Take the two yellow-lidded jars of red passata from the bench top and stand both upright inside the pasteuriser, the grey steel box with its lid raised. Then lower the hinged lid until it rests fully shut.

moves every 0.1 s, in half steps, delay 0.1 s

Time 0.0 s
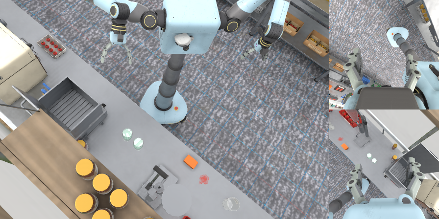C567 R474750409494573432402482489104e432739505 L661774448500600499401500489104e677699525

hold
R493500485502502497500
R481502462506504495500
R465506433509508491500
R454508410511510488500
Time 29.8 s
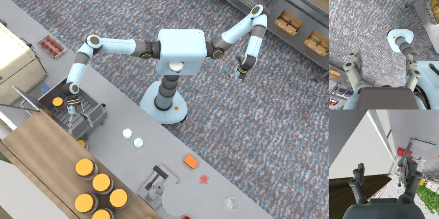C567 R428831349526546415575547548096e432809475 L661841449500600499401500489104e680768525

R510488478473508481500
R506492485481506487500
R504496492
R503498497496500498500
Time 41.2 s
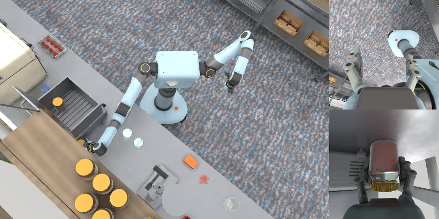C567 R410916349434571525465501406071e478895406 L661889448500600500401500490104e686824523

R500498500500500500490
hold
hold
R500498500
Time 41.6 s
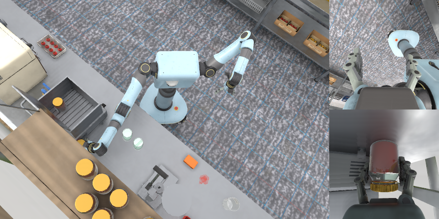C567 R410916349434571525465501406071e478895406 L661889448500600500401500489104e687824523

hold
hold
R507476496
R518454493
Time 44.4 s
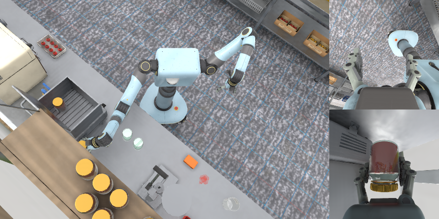C567 R416897341430571493510500401071e477898410 L661881449500600499401500490104e685815525

R501440502e505438503 L498444501e484442506
R501444502e505440503 L500448500e487444503
R501450502e504446505 L501454502e493448501
R501454502e504448505 L501458502e496452501
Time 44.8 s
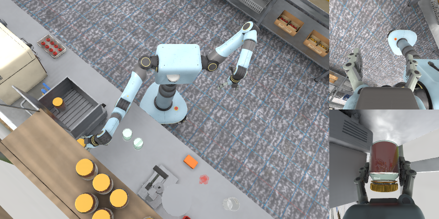C567 R416885341430571493510500401071e478885411 L661870449500600499401500490104e682803526

R503456500e504450505 L500460500e498452501
R501456502e504450505 L498458501e497452500
R501454502e504448505 L501456502e496450501
R501454502e504448505 L501456502e496452501
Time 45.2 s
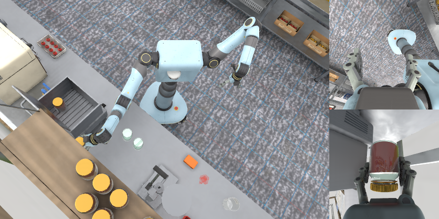C567 R416877341430571493510500401071e479875412 L661861449500600499401500490104e681793526

R503452500e504446505 L500456500e496452501
R503454500e504448505 L500456500e496452501
R501452502e503448503 L500456503e497452500
R500452503e503446503 L500456503e496452501
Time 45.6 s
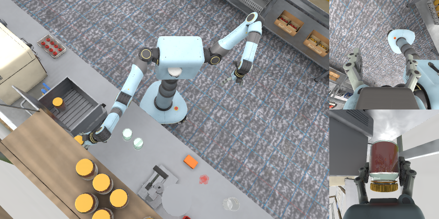C567 R417868341430571493510500401071e480864412 L661852449500600499401500490104e680783526

R501452502e503448503 L501454502e496452501
R501452502e503448503 L500456500e497452500
R501454502e503450503 L500458500e499452498
R500454500e503450503 L501458502e499452498
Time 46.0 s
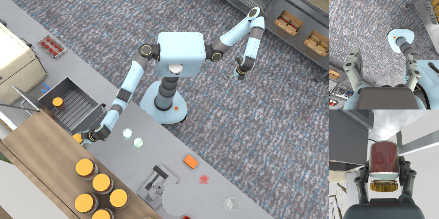C567 R416859341430571493510500401071e480854413 L661843449500600499401500490104e679773526

R501456502e503450503 L501458502e500454500
R501452502e503448503 L500454500e497452500
R503452500e503448503 L500454500e497452500
R501452502e503448503 L500454503e498454501
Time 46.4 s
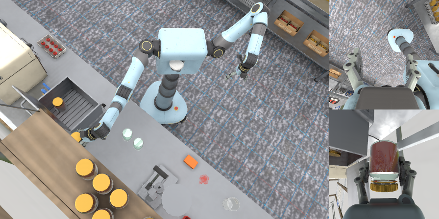C567 R416851341430571493510500401071e480843414 L661835449500600499401500490104e678763525

R501452502e503448503 L500454503e498454501
R501452502e503450503 L501456502e499452498
R503450500e504448502 L500454500e499452498
R503452500e501448502 L501454502e497452500
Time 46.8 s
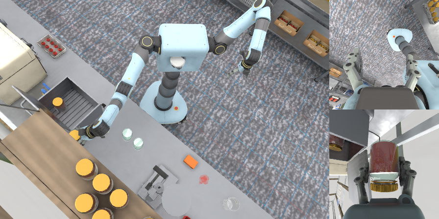C567 R416841341430571493510500401071e481833414 L661826449500600499401500490104e677753526

R503452500e501450502 L501456502e499454498
R501454502e501450502 L501456502e499454498
R501452502e501450502 L501456502e499454498
R501452502e501450502 L500456500e499454498
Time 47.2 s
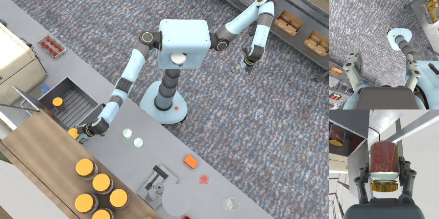C567 R417832341430571493510500401071e481822415 L661817449501600499401500490104e677743525

R501452502e501450502 L501454502e499454498
R501454502e501452502 L501456502e500454500
R501450502e501450502 L501454502e500454500
R501452502e501452502 L500456503e499454498
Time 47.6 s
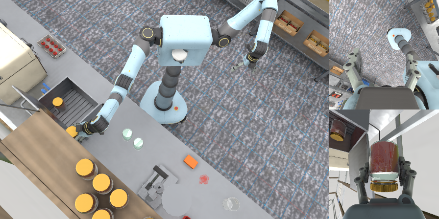C567 R417824341430571493510500401071e481812415 L661808448501600499401501490104e677734525

R501452502e501452502 L501454502e499454498
R500454503e501454502 L500456500e500454497
R501452502e501452502 L500454500e500454497
R501456502e501454502 L500458503e503456497
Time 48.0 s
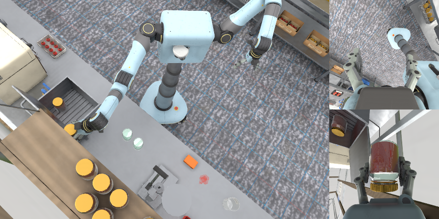C567 R416815341430571493510500401071e482803415 L661799448501600499401501490104e677724525

R501460502e501458502 L500464503e507458496
R501468502e500466500 L501472502e507466496
R501474502e500476500 L501478502e503476497
R501484502 L501484502e500486500
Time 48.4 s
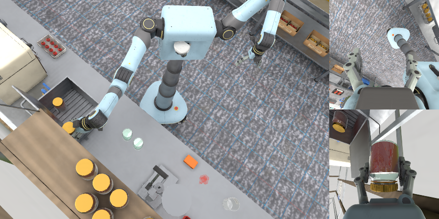C567 R416807341430571493510500401071e481794415 L661791448501600499401500490104e677716525

R501488502
hold
L500498503
R501494502
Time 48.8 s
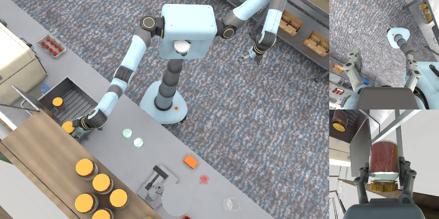C567 R416806341430571493510500401071e481793415 L661789448501600499401501490104e678714525

hold
hold
R502510514501500502500 L501498502
R503528529
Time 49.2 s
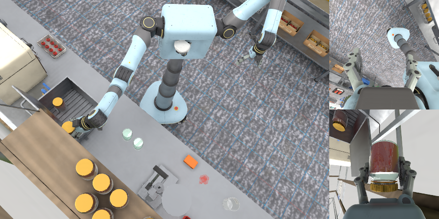C567 R416805341430571493510500401071e481794416 L661789448501600499401501490104e677714525

R504552549501498502500
R501564564500496500500
R497574578500494500500
R491574583500492500500
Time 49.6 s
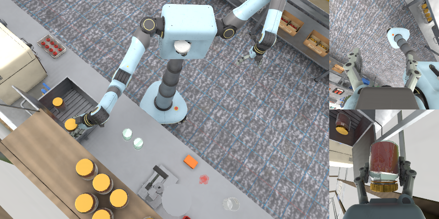C567 R417814348430571491512500401071e477812422 L661789448501600499401500490104e677714525

R478574583500488500500
R462572579502484499500
R446568576502482499500
R437562574502484499500
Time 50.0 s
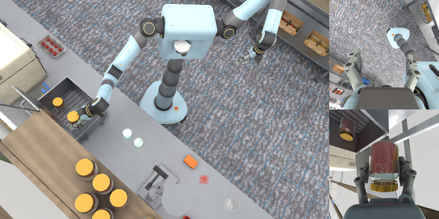C567 R414830364430570485521500402071e461829442 L661789448500600499401500490104e677714525

R433560572502486499500
R432560568502488499500
R432562562500486500500
R436562554500484500500
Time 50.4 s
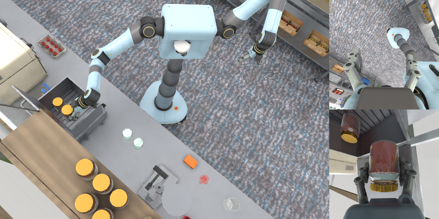C567 R399845379432570478532501405071e437821473 L661789448500600499401500490104e677714525

R453552537499482498500
R473536520500484497500
R490516506
R497504503
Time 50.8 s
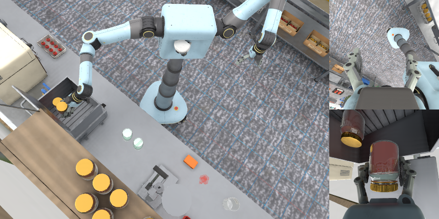C567 R391855385435570470542500409071e430807481 L660789449501600499401500490104e677714525

R501498502500500500500
R500496503
hold
hold
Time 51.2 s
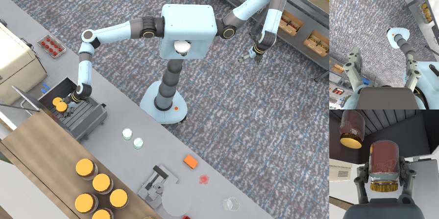C567 R391856385436571470543501410071e429806482 L661789448501600499401501490104e677714525

hold
hold
hold
R503520497
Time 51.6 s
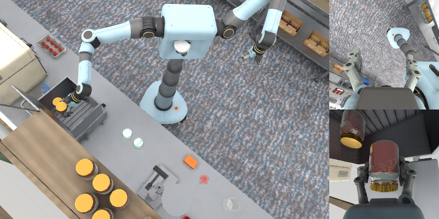C567 R391855385436571470543501410071e429806482 L661789448501600499401501490104e677714525

R506548495
R506576495
R506588495
R506592500
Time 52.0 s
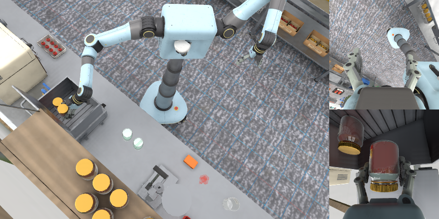C567 R391864384436571470543500410071e433817481 L661789448501600499401501490104e677714525

R507586502
R505574503500498500500
R504560502
R501542502
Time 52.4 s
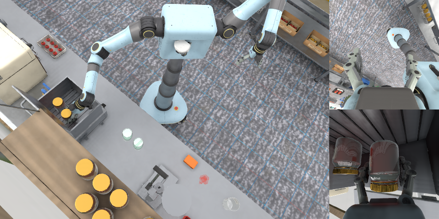C567 R391882384436571469543500410071e441832480 L661789448501600499401501490104e677714525

R501530502
R501516502
R503510500499500498516
hold
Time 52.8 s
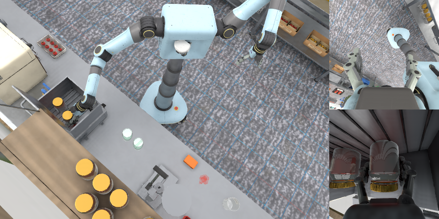C567 R391888384436570469544501410071e444836479 L661789448501600499401500490104e677714525

hold
R498500501500500500500
hold
hold
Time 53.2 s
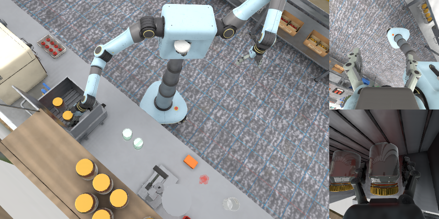C567 R391890384436571469544500410088e445836479 L661789448501600499401501490104e677714525

hold
hold
R500472500
R500442500
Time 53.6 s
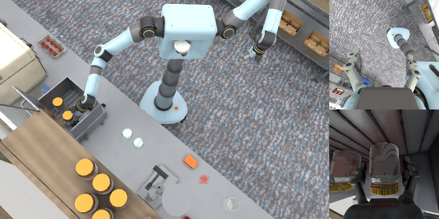C567 R391889384437571469544500410088e444835479 L661789448501600499401501490104e677714525

R500412500
R498402501
R496404498508490501500
R495420497517478501500
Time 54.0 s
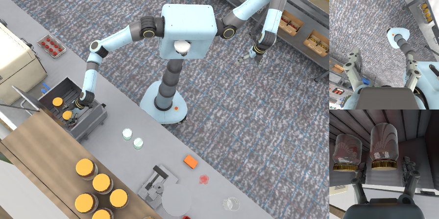C567 R392875384436570469544500410088e437826481 L661789448501600499401501490104e677714525

R495430497524472504500
R495436497524472504500
R495446497520476502500
R496462498514482501500
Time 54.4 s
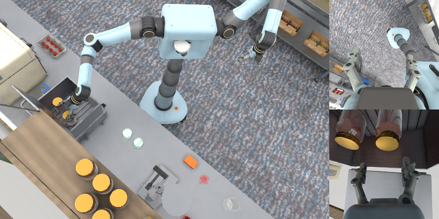C567 R391858383441574468560515422088e430809481 L661789448501600499401501490104e677714525

R497480500
hold
R500498500500500500500
hold
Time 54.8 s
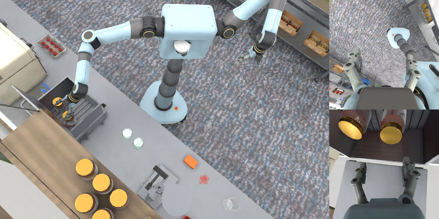C567 R390855383442575468565519426088e430806481 L661789448501600499401501490104e677714525

hold
R498498501501498502500
R493486504507494502500
R485466507517484504500
R478442508526472507500
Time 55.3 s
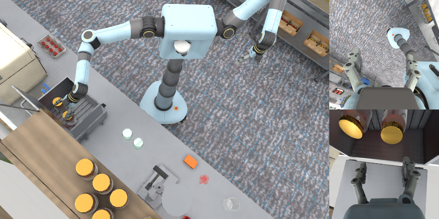C567 R390854383442575469566520428088e429805481 L661789448501600499401501490104e677714525

R478420508535462507500
R481402505538456508500e492392491
R490392501538452508500e501382489
R499392496536452509500
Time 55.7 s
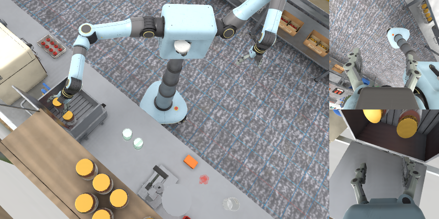C567 R386839385445579472579538452088e427789480 L661789448501600499401501490104e677714525

R506404492529458507500
R511424491522468505500
R508454494514480504500
R505480496507490502500
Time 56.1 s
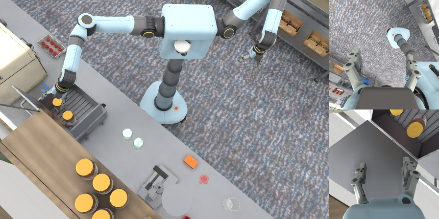C567 R387820383449582473586549486088e429768477 L661789448501600499401501490104e677714525

R500496500
hold
hold
hold
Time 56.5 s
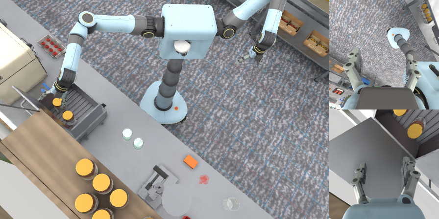C567 R387818383449582473586550491088e430765476 L661789448501600499401501490104e677714525

R500484500504492502460
R499468498509484505460
R496452498516478507460
R495446497522474508500
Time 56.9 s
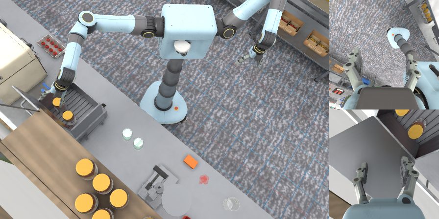C567 R387814383449582473585552499070e431761476 L661789448501600499401501490104e677714525

R495442494524470506500
R494444492524470506500
R491450489524470506500
R488456486523468509500
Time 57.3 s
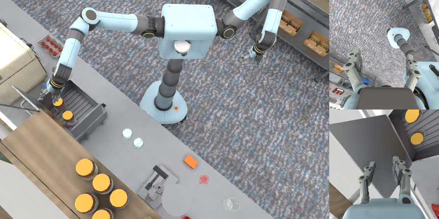C567 R386803382450584477580555525046e437750470 L661789448501600499401501490104e677714525

R487462485523468509500
R485466482521468509500 L500500500501500502500
R482470479521468509500
R482474479521468509500
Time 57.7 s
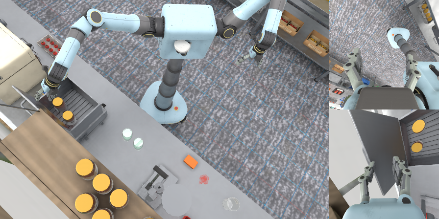C567 R383796379450584479570554547046e441746464 L661789448500600499401500490104e677714525

R486480480516474507500
R490484485511480507500
hold
R497496500501496502500
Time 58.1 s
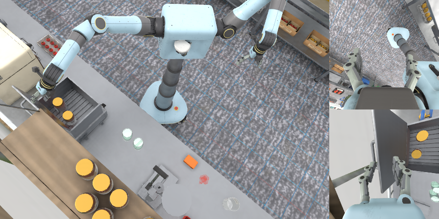C567 R381792374450584479557550565046e446745457 L661789448500600500401500490104e678714524

hold
hold
hold
hold
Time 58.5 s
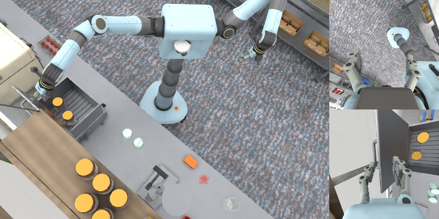C567 R380792374450584479555550567046e446745457 L661789448500600500401500490104e677714524

hold
R489516493
R478534487
R472546485
R470546486501500502500
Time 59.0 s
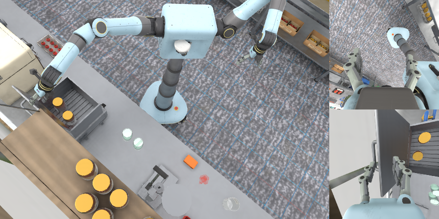C567 R378796372450584479555550567046e447747454 L661789449500600500401500490104e678714524

R473540489
R481532495
R498518507502500499500
R512510521506502498500
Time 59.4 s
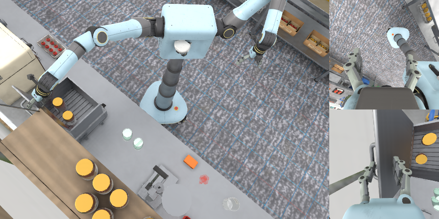C567 R373804370449584479555550567046e448754447 L661789448500600500401500490104e677714524

R524510535509502495500
R532520544513502494500
R534526544516504494500
R534524544519504495500
